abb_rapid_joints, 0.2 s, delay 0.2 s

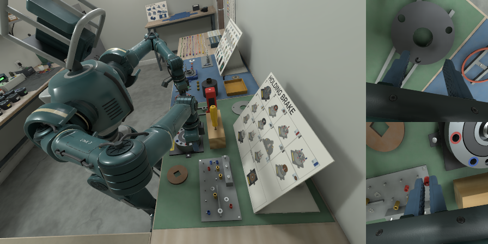R joints 98 26 -107 109 -87 74 -105, 398 -61 93, 0 2 -100, -11 99 2, 9. L joints 101 80 -113 138 -98 80 -95, 296 290 88, 0 0 -100, -44 90 0, 53. Torso joints 420. Base. Camera 526 -527 637, -24 73 -64, 97 14 -20
T_ROB_R: MoveAbsJ [98.0,26.2,-106.8,108.7,-87.0,74.2,-105.0], vmax, fine, tool0;
T_ROB_R: g_MoveTo 9.3;
T_ROB_L: MoveAbsJ [100.9,79.6,-113.1,137.6,-97.7,80.4,-95.3], vmax, fine, tool0;
T_ROB_L: g_MoveTo 52.9;
Set_torso [419.9];
Set_base [0.0,0.0,0.0];

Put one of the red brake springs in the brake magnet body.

T_ROB_R: MoveAbsJ [100.8,12.9,-103.8,112.0,-84.1,75.2,-89.6], vmax, fine, tool0;
T_ROB_R: g_MoveTo 0.0;
T_ROB_L: MoveAbsJ [101.2,79.6,-112.9,137.7,-97.4,80.6,-95.3], vmax, fine, tool0;
Set_torso [418.1];
